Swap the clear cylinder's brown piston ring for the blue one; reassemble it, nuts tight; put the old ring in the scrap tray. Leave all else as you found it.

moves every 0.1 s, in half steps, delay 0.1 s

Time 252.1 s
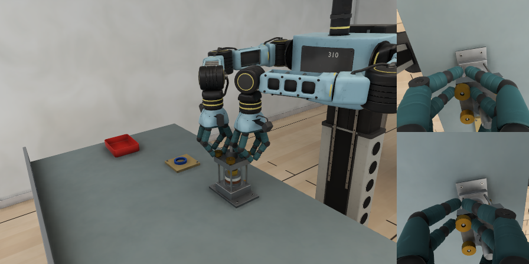C522 R508596455500600500591500542000t519490628i519506627m481518631r481483630e520542532 L532596442500600500409500458001t519510628i519493627m481481630r481517631e602543410

R486498487500368500500t500494503i500510504m500497500r500501501 L516498517500378500500
R490498484500360500500 L513498519500370500500
R493498481497356501500m500496500r500502501 L510498520500368500500
R499498479497356501500m500495500 L507498523502366501500
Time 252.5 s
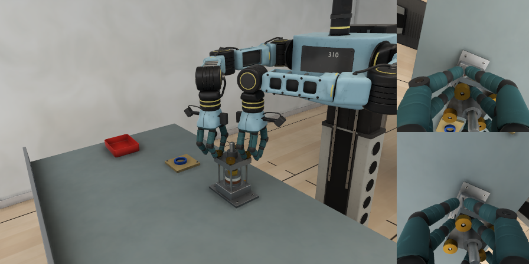C522 R506596453501600500546499589009t519486630i519511630m481519632r481482631e521542529 L535596444500600499450499413001t519510628i519493627m481481630r481517631e603544409

R501500479499356502500m500494499r500504499 L502498523502366501500
R506500478499356502500r500505499 L498498523500366500500
R510500480499354502500m500493498 L494498522500366500500
R508500488500404500500t500494500i500506500m500499498r500499498 L495498515500412500500t500501500i500499500m500510496r500489496
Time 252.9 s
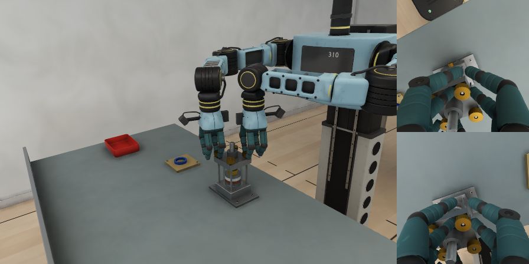C522 R506596450500600500467500594015t519485631i519515631m481519632r481482632e524541524 L535596448500600500523500403001t519510628i519493627m481482630r481517631e602544410

R502500501500496500500 L499498502500496500500t500505501i500494502m500505498r500495498
R494500513500578500500m500500498r500499498 L505498489500574500500t500509503i500488504m500499501r500502500
R492498521497628501500r500499499 L507498481500618500500t500510503i500487504m500497501r500503500
R497498525500646500500m500500499r500499500 L503498479500636500500r500503500
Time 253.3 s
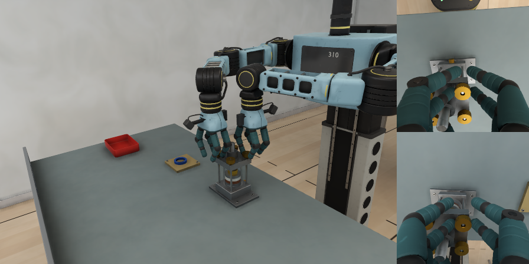C522 R506596449500600500448500585025t519479631i519520631m481519631r481481631e524541523 L535596449500600500542500409010t519514629i519489628m481481630r481518631e601545411

R502498528500652500500r500499500 L501498479500642500500m500498500r500503500
R508498526500652500500 L499498479500644500500t500501500r500501500
R513498524500654500500m500501500r500499501 L493500481500644500500m500500499
R516498521500654500500m500501501 L488500483500644500500m500501500
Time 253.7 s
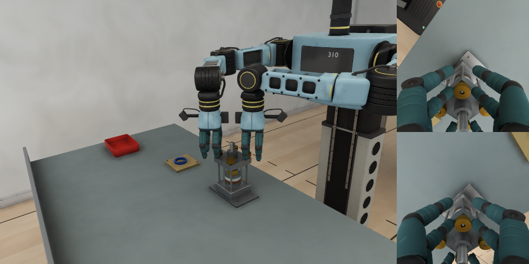C522 R505596453500600500528500596026t519479631i519521631m481520630r481479630e522541528 L535596445500600500466500406025t519521631i519479631m481478631r481521631e602544409

R520500518501654498500 L484500488500644500500
R515500511501602498500t500505500i500495500m500501501r500505500 L490498493500594500500t500495500i500505500m500504500r500495500
R503500504500510500500 L502498501499508502500m500505500
R492498494500424500500t500505500m500501500 L512498508499428502500r500495500
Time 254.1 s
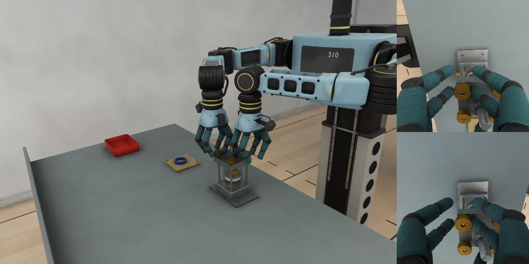C522 R508596455500600500589500546025t519479631i519521631m481521631r481479631e520542532 L532596443501600500410501456024t519520631i519480631m481479631r481521631e602544410

R488498488500374500500t500501499i500497499m500495499r500504499 L516498512499382502500t500499499i500503499m500504499r500497499e507498495
R488498483500354500500t500503498i500494497m500490497r500508497 L516500517500364500500t500496498i500507497m500509497r500492497e504498497
R492498480500348500500t500506497i500490496m500485495r500513495 L515500520500360500500t500499500i500501500m500504500r500497500
R497498479499346502500 L509500522500358500500i500499501m500504500
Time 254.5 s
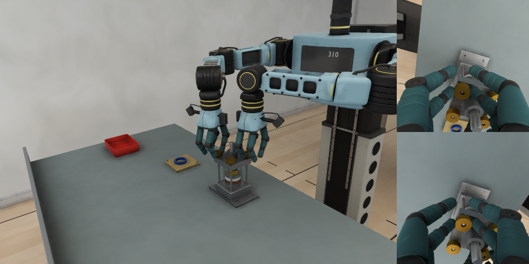C522 R506596454500600500554500584015t519484630i519515630m481520631r481482631e521542529 L534596444500600500443500418015t519516630i519485630m481481631r481518631e603543409

R501498479499346502500 L504498524500356500500m500505499r500497500
R506498478499346502500t500501500 L500500524500356500500
R511498481500346500500 L496500522500356500500m500506498r500496499
R510498489500398500500t500499501i500501501m500489497r500511496 L497500516502404501500t500506500i500494500m500501499r500501499
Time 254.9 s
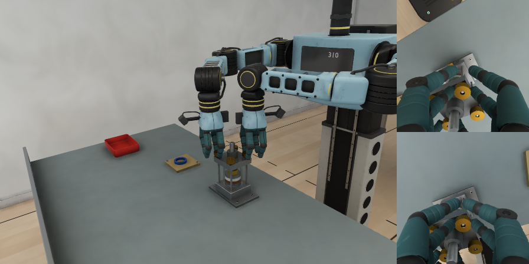C522 R505596450500600500470500595002t519489628i519507627m481519631r481483631e524541525 L535596448500600499520499402015t519515631i519485631m481481632r481518632e602544410

R502498501500490500500t500495501i500506502m500494498r500505498 L501500503502492501500m500500499r500502499
R494498513497576501500t500491502i500512503m500501500r500499499 L507500490500570500500r500502499
R492498521497626501500t500491502i500513503m500502500r500497500 L509498482500618500500m500500499r500502499
R497498525500646500500m500503500r500497500 L505498480500636500500m500500499r500501500
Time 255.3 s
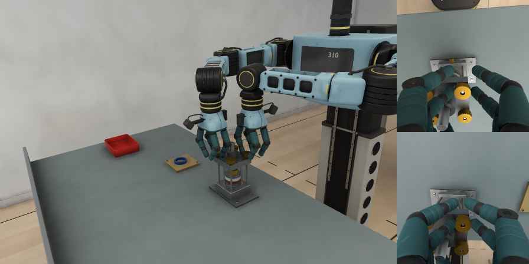C522 R506596449500600500448500585010t519485629i519511629m481519631r481481631e524541524 L535596449500600500541500409025t519521631i519480631m481480631r481520631e601544411

R500498527500652500500 L501498479500642500500m500500499
R508500526501654498500 L497498479500642500500
R513500524500654500500 L492498480498642499500
R516500521501654498500 L488500483498642499500m500499500
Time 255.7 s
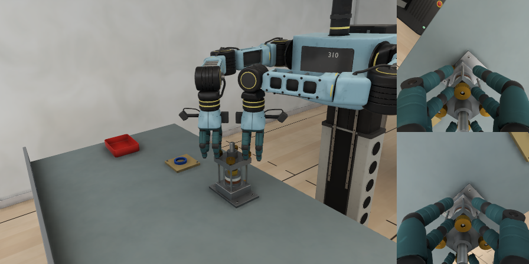C522 R505596453500600500528500596025t519479631i519521631m481521631r481479631e522542528 L535596445500600500465500406026t519521631i519479631m481480630r481521631e603544409

R520498518501654498500m500499500 L484500488498644499500m500500501
R515498511501602498500t500504500i500496500m500496500r500505500 L490498493500596500500t500495500i500505500m500499501r500495500
R504498502500508500500 L502498501499510502500
R492500494500424500500t500504500m500496500 L512498508499430502500t500495500i500505500m500499500
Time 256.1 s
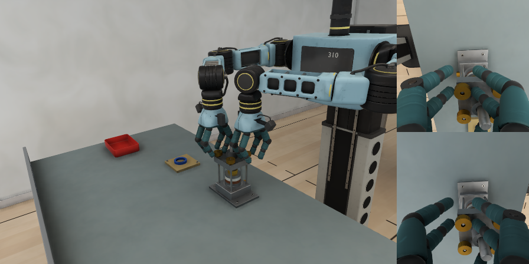C522 R508596455500600500589500545025t519480631i519520631m481521631r481479631e520542532 L532596443501600500410501455025t519521631i519479631m481479631r481520631e602543410

R488498488500374500500t500501500i500499500m500498500r500502500 L516498512499382502500t500498499i500504498m500507498r500495498
R488498483500354500500t500502499i500495499m500493498r500506498 L516500517500364500500t500496498i500508497m500512497r500491497
R492498480499348502500t500505498i500491497m500488496r500511496 L515500520500358500500t500494497i500511495m500515495r500487495
R497498479499346502500t500506497i500490496m500487495r500513495 L511498523500356500500t500495498
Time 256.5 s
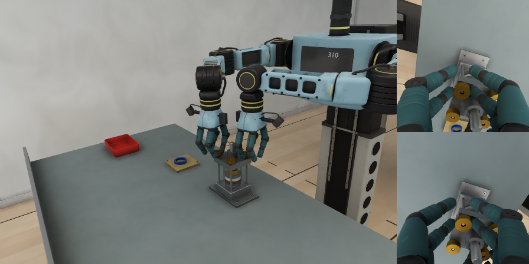C522 R506596454501600500554500584017t519483631i519517631m481520631r481482631e521542529 L534596444500600500443500418014t519515630i519486630m481480631r481518631e602544409

R501498479499346502500 L507498523500356500500i500505498
R506498478499346502500t500502499 L500498522502356501500m500513496
R510498480499346502500 L496498522502356501500e488500512
R508498488499398502500t500499500i500501500m500490496r500510496 L497498516500406500500t500501500i500499501m500512496r500489496e491498509
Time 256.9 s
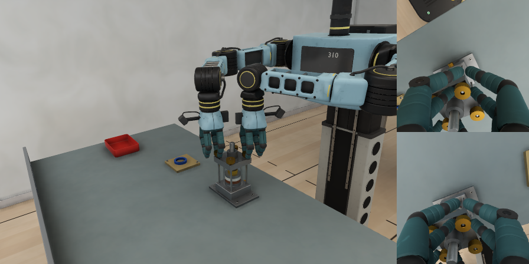C522 R505596450500600500470500595003t519489628i519508627m481518631r481482631e524541525 L535596448500600499520499402001t519511628i519494627m481481631r481518631e602544410

R502498501500490500500t500495502i500506502m500495498r500505498 L503498504500492500500t500505501i500493502m500506498r500495498e496496503
R496498513498576499500t500491503i500512504m500501500r500499500 L506500492500572500500t500509503i500488504m500501500r500501500e504498495
R492498521498626499500t500491503i500513504m500503501r500497500 L508498484500618500500t500509502i500487503m500498500r500503500e509494491
R497498525500646500500i500509503 L505498480500636500500r500503500
